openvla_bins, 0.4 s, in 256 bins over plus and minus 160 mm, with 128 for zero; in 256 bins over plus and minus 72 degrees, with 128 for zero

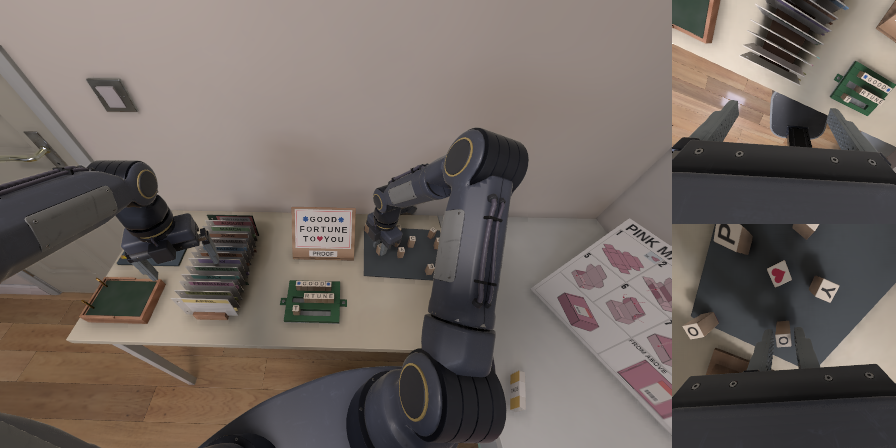R 141 76 899, 0 65 76, 52 65 -55, 25. L -314 86 583, 0 65 76, 94 -25 22, 110. Base. Camera 776, 0 -65 -76

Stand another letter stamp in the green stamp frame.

128 128 128 128 128 128 0 128 128 128 128 128 128 255 128 128 128
